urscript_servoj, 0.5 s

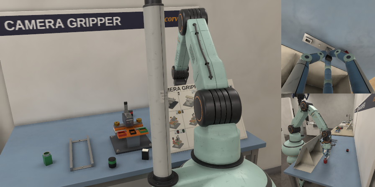R joints 13 35 102 2 37 77, 482 -112 52, 0 -1 -100, -1 -100 1, 9, tips 0 -12 147, 11 6 147, -10 5 147. Torso joints 301. Base. Camera -625 420 574, 92 -26 -30, -29 -96 -4
servoj([0.2191, 0.6108, 1.7876, 0.0277, 0.6425, 1.3432])
rq_move(240)
set_thumb([0.000, -0.012, 0.147])
set_index([0.011, 0.006, 0.147])
set_middle([-0.010, 0.005, 0.147])
set_torso([0.301])
set_base([0.000, 0.000, 0.0000])

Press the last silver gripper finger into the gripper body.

servoj([0.2192, 0.6088, 1.7878, 0.0277, 0.6442, 1.3432])
rq_move(255)
set_thumb([0.000, -0.004, 0.142])
set_index([-0.002, -0.001, 0.139])
set_middle([0.004, -0.002, 0.138])
set_base([0.000, 0.000, 0.0001])
